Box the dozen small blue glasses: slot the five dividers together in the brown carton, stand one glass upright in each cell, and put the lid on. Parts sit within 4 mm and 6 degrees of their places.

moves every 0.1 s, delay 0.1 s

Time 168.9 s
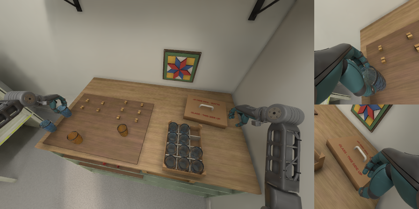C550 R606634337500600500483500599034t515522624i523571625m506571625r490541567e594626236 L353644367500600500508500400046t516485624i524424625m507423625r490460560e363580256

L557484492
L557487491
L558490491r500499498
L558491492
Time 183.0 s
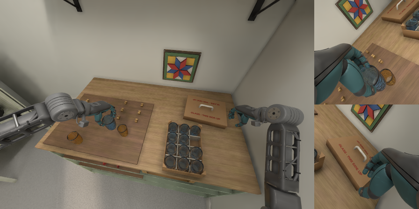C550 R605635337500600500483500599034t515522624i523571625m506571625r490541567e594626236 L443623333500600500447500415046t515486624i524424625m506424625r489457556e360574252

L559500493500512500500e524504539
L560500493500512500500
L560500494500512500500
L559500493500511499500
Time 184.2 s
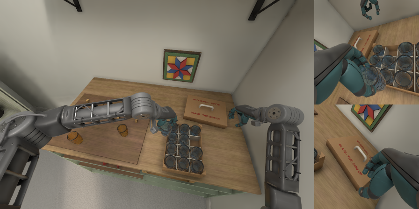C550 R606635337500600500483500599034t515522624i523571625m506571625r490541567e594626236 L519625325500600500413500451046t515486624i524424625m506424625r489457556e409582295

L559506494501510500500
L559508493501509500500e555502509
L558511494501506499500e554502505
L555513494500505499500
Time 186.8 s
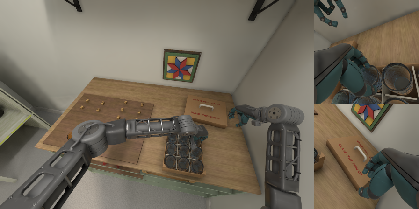C550 R606635337500600500483500599034t515522624i523571625m506571625r490541567e594626236 L557657322500600500407500464046t516486624i524424625m506424625r489457556e446597295

R496500510501501500500 L500501500t500492499i499504499m500503499
R492500521503503499500 Lt501500500i500501500m500501500
R488500531506506498500 L500501500t500502500i500498500m500498500
R486500536510509498500 L500501500t500504500i500496500m500496500
R484502537512511498500 Lt500509500i500488500m500487500r500501502
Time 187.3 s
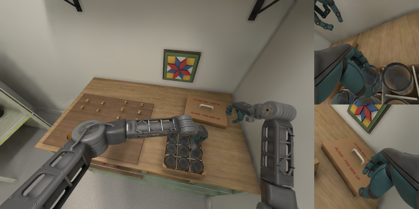C550 R603635344501600504487496599034t515522624i523571625m506571625r490541567e591624239 L557657322500600500407500464049t516488624i524423625m506424625r489457556e446597295

R484502538513512498500e484501508 L500499500t499510500i500488500m500487500r500501505
R484503538514513498500e489499507 L499490501t499506500i500492500m500492500r501502506
R485504538514513498500e493497507 L499479501t499501500i500498500r501501506
R485507537514512499500e494495508 L495464503500501500500r500501505
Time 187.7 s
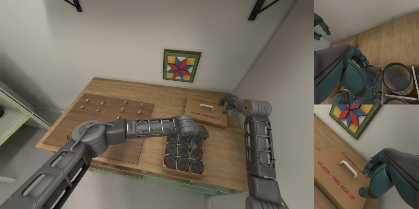C550 R596636362507597522506478597034t515522624i523571625m506571625r490541567e585624244 L557655322500600500407500464071t516497624i524410625m506411625r490459562e446595296

R485509537514511500500e494492510 L489453505
R485513537514511500500e493491511 L478449510500504500500
R486517534513511501500e486492513 L469455514500508500500
R489521525510508501500e483496511 L459465518500511501500
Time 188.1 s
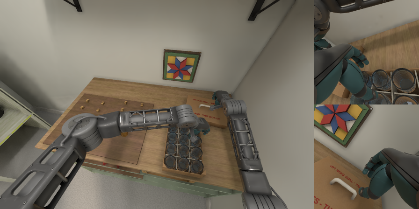C550 R591640377512592538520460589034t515522624i523571625m506571625r490541567e581621249 L551638324500600500405500468070t515496624i524411626m506411625r490460566e437588298

R493521516506504501500 L454472521499513501500
R498516507 L450481523499513500500
R500506502501501500500 L448487523499514500500
L447493524500514500500
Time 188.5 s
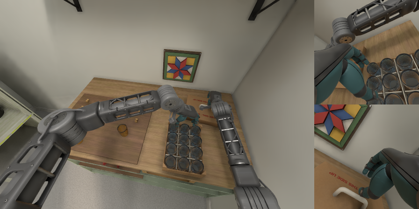C550 R588646383513589544526454585034t515522624i523571625m506571625r490541567e577620251 L535627331500600500401500483070t515496624i524411626m506411625r490460566e427585298

L447496524500513501500
L447499525500513501500
L447500524500513500500e478498495
L446500525500514500500
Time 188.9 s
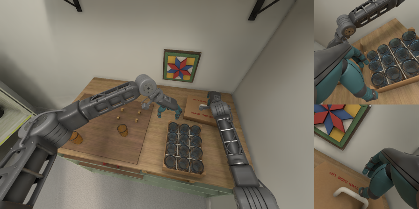C550 R588646383513589544526454585034t515522624i523571625m506571625r490541567e577620251 L510625342500600500400500504070t515496624i524411626m506411625r490460566e412586295

L446500525500513501500
L447500524500513501500
L449501523500511500500
L457504519500507500500
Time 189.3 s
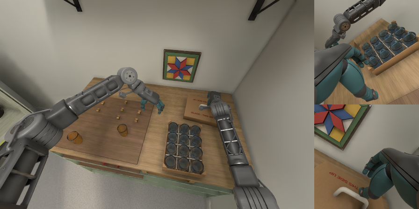C550 R588646383513589544526454585034t515522624i523571625m506571625r490541567e577620251 L489625352500600500402500522070t515496624i524411626m506411625r490460566e407586294

L468507515500504501500
L483505508
hold
hold
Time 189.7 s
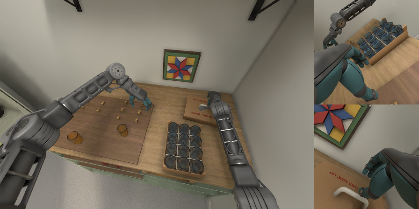C550 R588646383513589544526454585034t515522624i523571625m506571625r490541567e577620251 L477627357500600500404500527070t515496624i524411626m506411625r490460566e406586293

hold
R502512497t500504500i500495500m500496500
R503523495500501500500
R503529495t500504500i500495500m500496500
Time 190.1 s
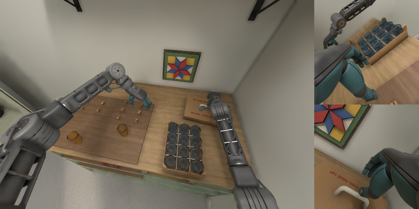C550 R589651382514589544527454585028t515525624i523567625m506568625r490541567e577621250 L477627357500600501404500527070t515496624i524411626m506411625r490460566e406586293

R500523498t500504500i500495500m500496500
R500519500i500495500m500496500 L500500500
R500514500t500503500i500495500m500496500
R500507500t500503500i500495500m500496500
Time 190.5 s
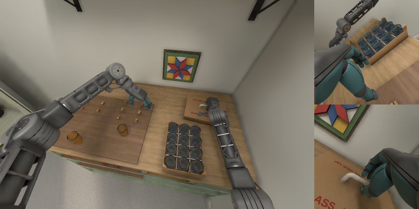C550 R589659382514589544527454585019t515528624i523562626m506563625r490541567e575622249 L477627356500600500404500527070t515496624i524411626m506411625r490460566e406586293

Rt500504500m500496500
R500501500t500504500i500499499m500501500
Rt500504500m500502500
Rt500504500i500501500m500502500
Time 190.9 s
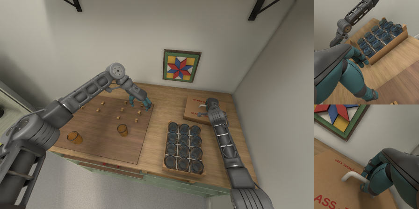C550 R589660382514589544527454585014t515533624i524561625m506562625r490541567e575622249 L477627356500600500404500527070t515496624i524411626m506411625r490460566e406586293

Rt500504500
Rt500504500
Rt500504500
Rt501508497i499494498m500496498r500500499
Rt502518493i498489496m499491496r500500497
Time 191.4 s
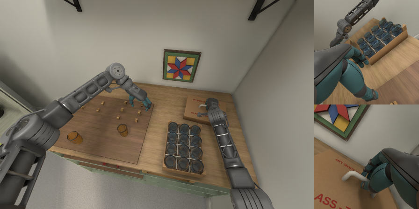C550 R589660382514589544527454585009t515537624i524561626m506562625r490541566e575622250 L477627356500600500404500527070t515496624i524411626m506411625r490460566e406586293

Rt503525488i498485494m499487494
Rm499489496r500500497
Ri498486495r500500497
hold
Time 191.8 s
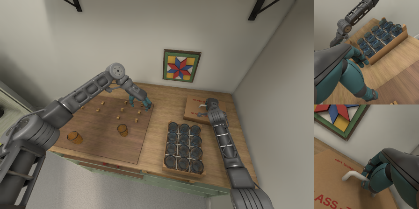C550 R589660382514589544527454585006t515539623i524560625m506561624r490541562e575622250 L477627356500600500404500527070t515496624i524411626m506411625r490460566e406586293

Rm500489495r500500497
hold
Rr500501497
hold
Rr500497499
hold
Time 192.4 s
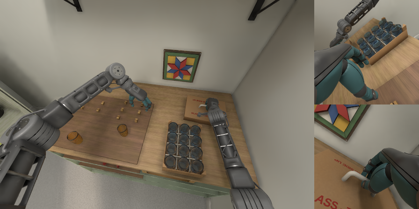C550 R589660382514589544527454585006t515539623i524559625m507560624r490541558e575622250 L477627356500600500404500527070t515496624i524411626m506411625r490460566e406586293

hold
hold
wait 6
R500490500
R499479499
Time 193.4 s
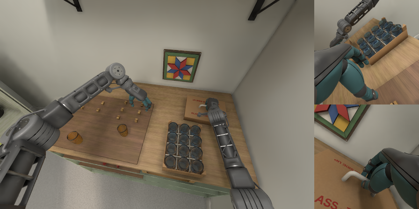C550 R589659382514589544527454585006t515539623i524559625m507560624r490538558e575622250 L477627356500600500404500527070t515496624i524411626m506411625r490460566e406586293

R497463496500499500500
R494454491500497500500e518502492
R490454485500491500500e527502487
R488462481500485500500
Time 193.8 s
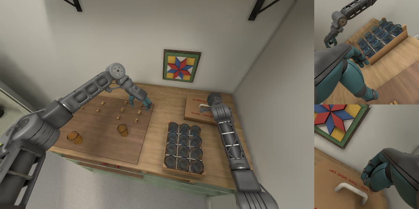C550 R587642379512589545522454586000t515549619i523554624m506555622r490538558e582623246 L477627356500600500404500527070t515496624i524411626m506411625r490460566e406586293

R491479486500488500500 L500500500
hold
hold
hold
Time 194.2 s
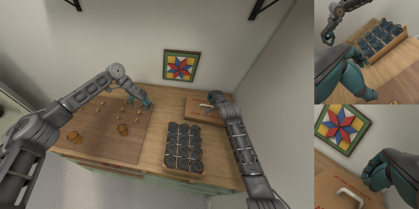C550 R584636375507589546513454588000t515549619i523554624m506555622r490538558e586623243 L477627356500600500404500527070t515496624i524411626m506411625r490460566e406586293

hold
R503506505497501501500t500482505i501512502m500512504r500501506
R506512510494503501500t499473505i502516502m500517504
R509517516490505502500m500515503
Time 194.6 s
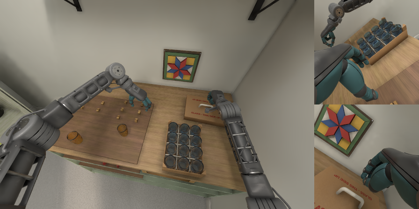C550 R585638376507590544514456589002t516543622i524559625m506560624r490538561e586623244 L477627356500600500404500527070t515496624i524411626m506411625r490460566e406586293

R510518517488506502500t500486501i500508500r500502503
R509517516489506502500i499503500
R508515513492505501500
R505509507r500500501
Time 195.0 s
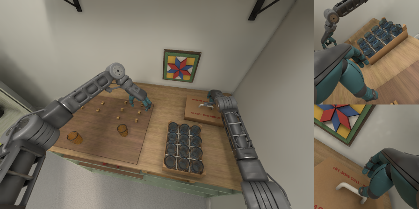C550 R588645382507595529522470593033t515523624i524571625m506571626r490540566e581613254 L477627356500600501404500527070t515496625i524411626m506411625r490460566e406586293

R502503502498501500500
hold
hold
hold
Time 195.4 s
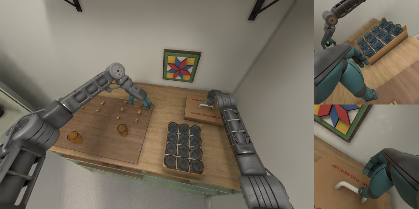C550 R589647383507596527524473593034t515522624i524571626m506571626r490540566e579609257 L477627356500600500404500527070t515496624i524411626m506411625r490460566e406586293

R499512501t500504501i500494500m500494500
R498523502
R498528501t500505500i500494500m500494500
R500524501t500506500i500494500m500494500
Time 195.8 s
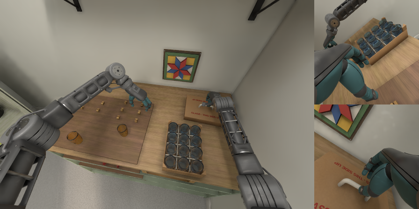C550 R588654384507596526524473593024t515526625i524566626m506565626r490540566e576609258 L477627356500600500404500527070t515496624i524411626m506411625r490460566e406586293

R501519500t500506500i500494500m500494500
R500513500t500505500i500494500m500494500
R500507500t500506500i500494500m500494500
R500503500t500506500i500494500m500499500
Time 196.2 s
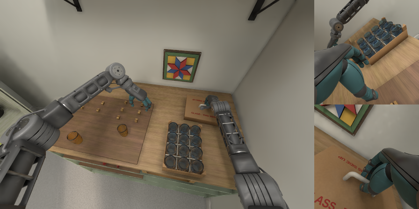C550 R589660384507596527524473593011t515533625i524559626m506559626r490540566e575609258 L477627356500600500404500527070t515496624i524411626m506411625r490460566e406586293

Rt500506499i500493499m500501499
Rt500506498i499496498m500496498
Rt501516494i497491496m499490496r500500498
Rt503526489i496487494m499486494r500500497
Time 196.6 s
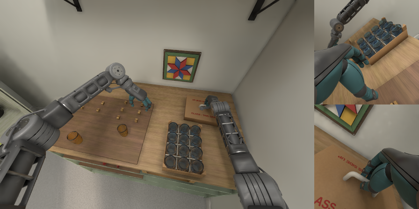C550 R589660384507596527524473593007t515535625i524556626m506557625r490540566e575609259 L477627356500600500404500527070t515496624i524411626m506411625r490460566e406586293

Rt503528487i497486494m499487494r500500497
Rr500500497
Rt503525489m499488494r500500497
Rr500500497
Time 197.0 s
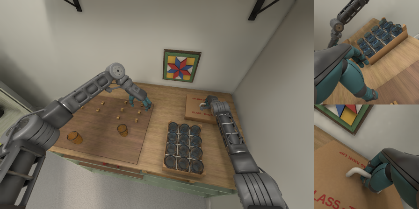C550 R589660384507596527524473593000t516546621i524552624m506550622r490540562e575609259 L477627356500600500404500527070t515496624i524411626m506411625r490460566e406586293

Rm500493496r500500497
Ri497489496r500501497
Rt502517492r500501497
Rm499492496
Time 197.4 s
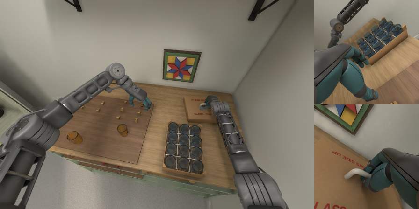C550 R589660384507596527524473593000t516546621i524552624m507550622r490541558e575609259 L477627356500600500404500527070t515496624i524411626m506411625r490460566e406586293

Rt502518492i497488495r500501498
Rt502519491
Rm498492496r500502499
hold
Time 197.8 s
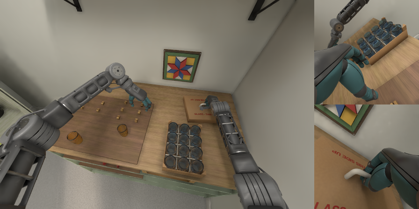C550 R589660384507596527524473593000t516546621i524552625m507549623r490542556e575609259 L477627356500600500404500527070t515496624i524411626m506411625r490460566e406586293

Rr500497502
Rr500497501
Rm500492496r500497501
Rr500497501
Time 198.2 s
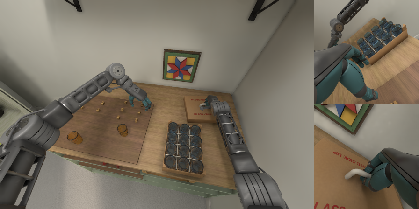C550 R589660384507596527524473593000t516546621i524552625m505549622r490540557e575609259 L477627356500600500404500527070t515496624i524411626m506411625r490460566e406586293

hold
Rr500499501
hold
hold
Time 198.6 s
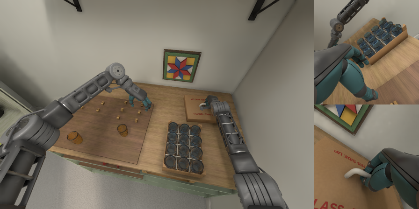C550 R589660384507596527524473593000t517546622i524552625m507548623r490538558e575609259 L477627356500600500404500527070t515496624i524411626m506411625r490460566e406586293

hold
hold
hold
hold
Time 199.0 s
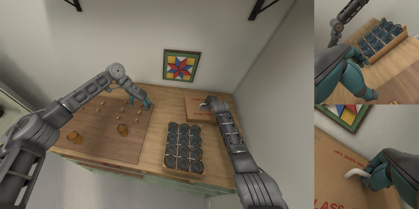C550 R589660384507596527524473593000t517546622i524552625m507548623r490538558e575609259 L477627356500600500404500527070t515496624i524411626m506411625r490460566e406586293

R499489499
R499478498
R499470498
R499470498
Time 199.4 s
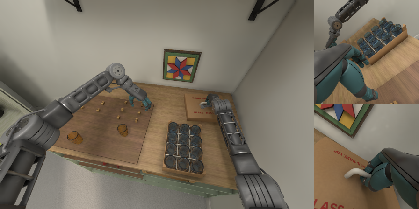C550 R588653383507596527524472593000t517546622i524552625m507548623r490538558e577610257 L477627356500600500404500527070t515496624i524411626m506411625r490460566e406586293

R498469498
R498469498
R498471498
R498474499
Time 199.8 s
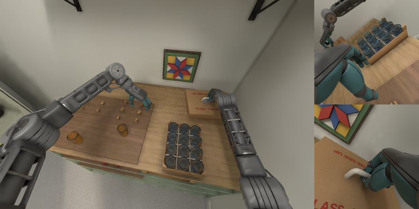C550 R588641382507596527524472593000t517546622i524552625m507548623r490538558e579610256 L477627356500600500404500527070t515496624i524411626m506411625r490460566e406586293

R499484499
hold
hold
hold
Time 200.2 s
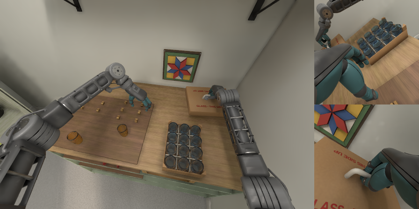C550 R587637382507596527524472593000t517546622i524552625m507548623r490538558e580609256 L477627356500600500404500527070t515496624i524411626m506411625r490460566e406586293

hold
R496498495500499500500
R491496488500498500500
R485493480500494500500
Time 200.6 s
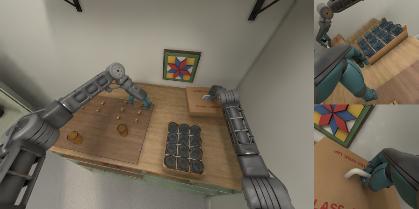C550 R586636380507596527523472593000t517546622i524552625m507548623r490538558e581612255 L477627356500600500404500527070t515496624i524411626m506411625r490460566e406586293

R481492474500489500500e516520480
R480492472500485500500
R480495472500482500500
R480496473500480500500
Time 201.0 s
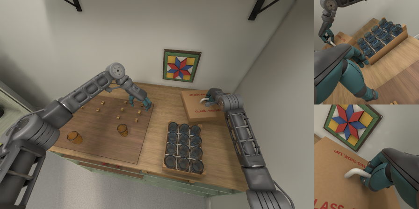C550 R578633369502596528505472596000t517546622i524552625m507548623r490538558e587619246 L477627356500600500404500527070t515496624i524411626m506411625r490460566e406586293

R481497473500479500500
R482498473500479500500
R481499474500480500500
R480500474500480500500
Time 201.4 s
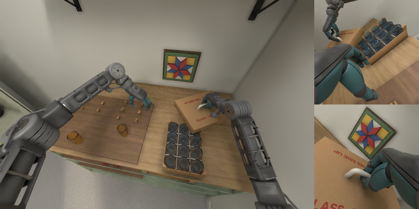C550 R570632358495596528478472593000t517546622i524552625m507548623r490538558e593623239 L477627356500600500404500527070t515496624i524411626m506411625r490460566e406586293

R480500473500480500500
R482500473500480499500
R481500474500480499500
R481500474500480500500
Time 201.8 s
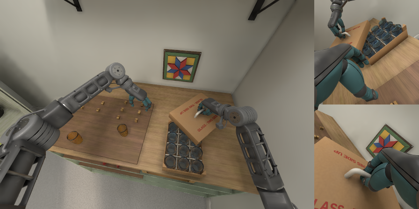C550 R563632349490596527456472585000t517546622i524552625m507548623r490538558e596625235 L477627356500600500404500527070t515496624i524411626m506411625r490460566e406586293

R481500474500480500500
R481500473500480500500
R481500474499480499500
R480500474499480499500
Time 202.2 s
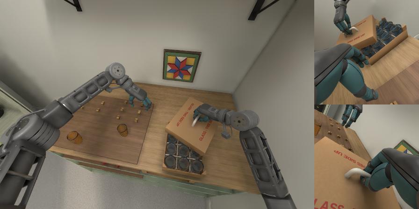C550 R554633337483596523431472567000t517546622i524552625m507548623r490538558e599626231 L477627356500600500404500527070t515496624i524411626m506411625r490460566e406586293

R481501474500480499500
R480502474500480499500
R480504473499480499500
R480505473499483500500
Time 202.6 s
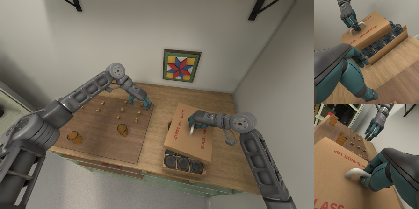C550 R547633327480596518417473548000t517546622i524552625m507548623r490538558e600626230 L477627356500600500404500527070t515496625i524411626m506411625r490460566e406586293

R480507474500487500500
R484506478500492500500
R488504485
R495502493
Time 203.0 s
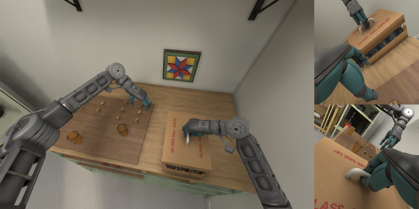C550 R539636317477596514410473534000t517546622i524552625m507548623r490538558e600628227 L477627356500600500404500527070t515496624i524411626m506411625r490460566e406586293

hold
hold
R500499500
hold
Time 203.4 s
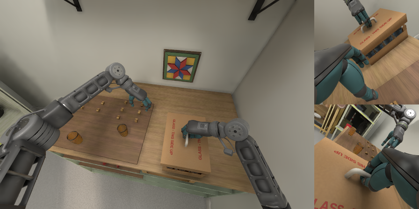C550 R538636316477596514410473534000t517546622i524552625m507548623r490538558e600629226 L477627356500600500404500527070t515496624i524411626m506411625r490460566e406586293

R501501499
R504505497
R505508496
R503509497
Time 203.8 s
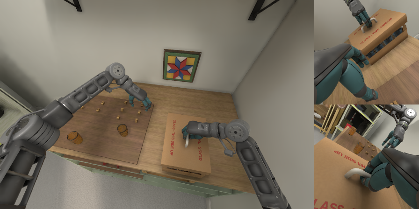C550 R540638315477596514410473534000t517546622i524552625m507548623r490538558e600629224 L477627356500600500404500527070t515496624i524411626m506411625r490460566e406586293

R501507499
hold
hold
R500500501
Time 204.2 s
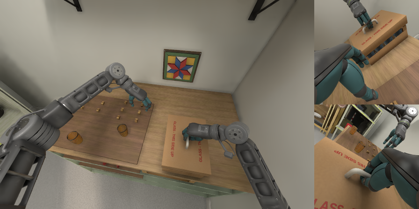C550 R540640315477596514410473534000t517546622i524552625m507548623r490538558e600630223 L477627356500600500404500527070t515496625i524411626m506411625r490460566e406586293

hold
hold
hold
R500502499
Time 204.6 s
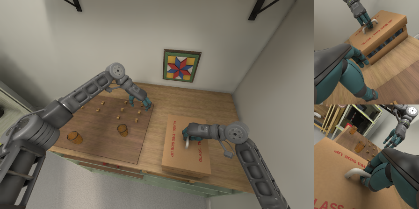C550 R540640315477596514410473534000t517546622i524552625m507548623r490538558e600630224 L477627356500600500404500527070t515496624i524411626m506411625r490460566e406586293

R500504499500499499500
R500507499
R500509500
R500511500
